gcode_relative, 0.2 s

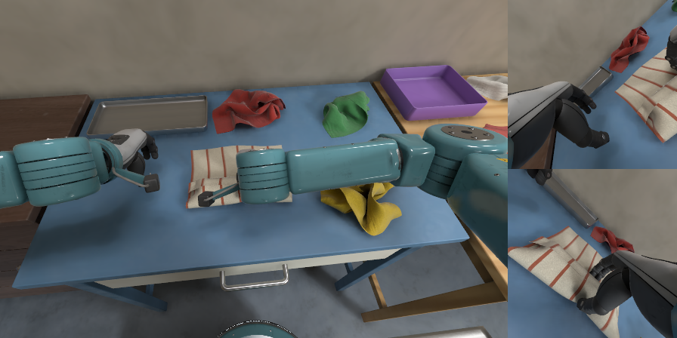R 462 -22 801, 1 0 -100, 100 -1 1, 47, tips 15 19 124, 21 81 125, 4 81 125. L 486 179 863, 14 0 -99, -99 1 -14, 52, tips 15 -14 124, 21 -80 125, 4 -80 125. Base. Head -6 54. Camera 178 -7 1262, 58 -6 -81, -10 -99 0

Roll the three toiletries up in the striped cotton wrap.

T1 G91 G1 X2.1 Y-0.4 Z2.9 A0.0 B4.5 C0.0 S32.3
T2 G91 G1 X-2.3 Y-3.8 Z-0.8 A-0.1 B-1.2 C0.5 S51.2
